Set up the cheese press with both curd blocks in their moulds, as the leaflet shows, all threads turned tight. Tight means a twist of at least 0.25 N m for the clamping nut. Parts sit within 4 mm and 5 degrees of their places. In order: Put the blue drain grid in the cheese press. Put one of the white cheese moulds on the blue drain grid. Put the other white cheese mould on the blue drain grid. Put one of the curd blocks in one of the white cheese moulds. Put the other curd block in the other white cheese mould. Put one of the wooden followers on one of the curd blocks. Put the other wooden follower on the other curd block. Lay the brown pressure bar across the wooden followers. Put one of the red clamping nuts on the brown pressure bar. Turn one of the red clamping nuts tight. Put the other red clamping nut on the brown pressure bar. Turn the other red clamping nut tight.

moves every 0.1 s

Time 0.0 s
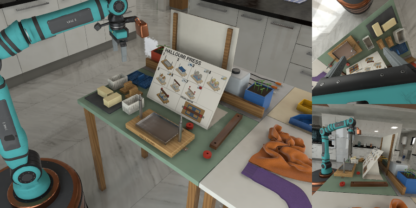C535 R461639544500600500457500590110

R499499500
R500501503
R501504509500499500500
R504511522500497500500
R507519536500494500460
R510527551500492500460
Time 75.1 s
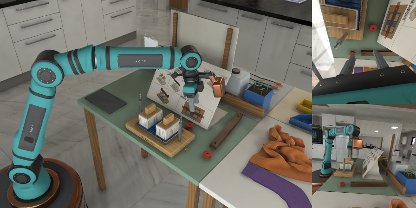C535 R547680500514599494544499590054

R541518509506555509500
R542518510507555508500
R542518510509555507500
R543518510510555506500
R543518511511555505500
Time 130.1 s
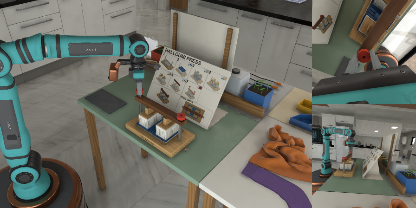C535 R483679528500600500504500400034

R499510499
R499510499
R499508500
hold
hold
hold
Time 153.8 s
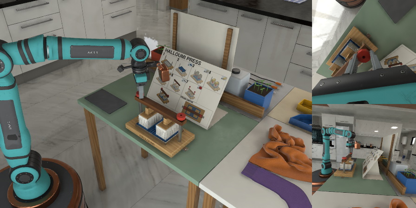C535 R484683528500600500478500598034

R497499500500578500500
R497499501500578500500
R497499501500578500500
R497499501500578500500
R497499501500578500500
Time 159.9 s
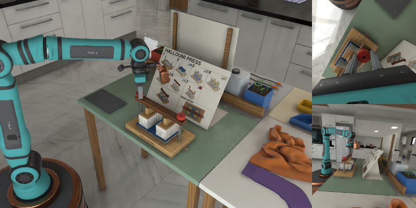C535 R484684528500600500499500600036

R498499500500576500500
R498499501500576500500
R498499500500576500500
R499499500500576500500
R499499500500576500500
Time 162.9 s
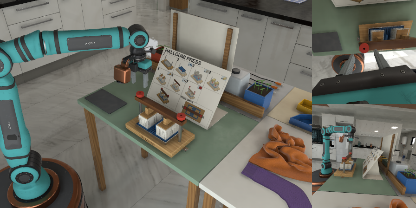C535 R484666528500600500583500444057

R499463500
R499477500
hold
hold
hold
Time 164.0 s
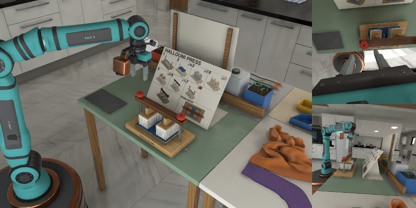C535 R484659528500600500583500444057

done
